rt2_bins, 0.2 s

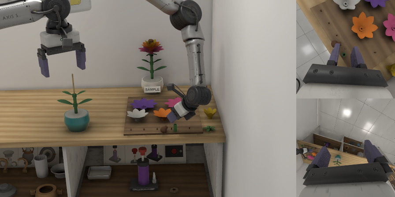R 505 -139 493, 0 0 -100, 0 -100 0, 94. L 204 424 77, -67 -22 -70, -31 95 0, 33. Base. Camera 1715 -580 927, -80 46 -39, 52 86 -3

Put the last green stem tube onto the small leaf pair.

0 128 128 128 128 128 128 0 128 128 112 128 128 128 166 128 128 128
